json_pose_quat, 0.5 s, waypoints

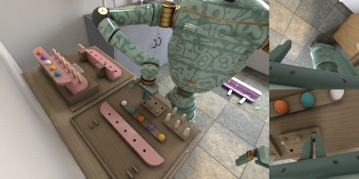R 338 -204 65, 1 0 -100, -36 -93 -1, 8. L 498 278 111, 0 0 -100, 0 -100 0, 110. Base. Camera 797 -83 638, -63 -25 -74, -42 91 5
{"right": {"position": [0.338, -0.204, 0.065], "rotation": [0.003, -0.983, 0.185, -0.004], "gripper": 0.008}, "left": {"position": [0.498, 0.278, 0.111], "rotation": [0.000, 1.000, 0.000, -0.001], "gripper": 0.110}, "base": [0.000, 0.000, 0.000]}

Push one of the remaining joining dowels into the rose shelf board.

{"right": {"position": [0.333, -0.250, 0.154], "rotation": [0.002, -0.983, 0.185, -0.003], "gripper": 0.000}}
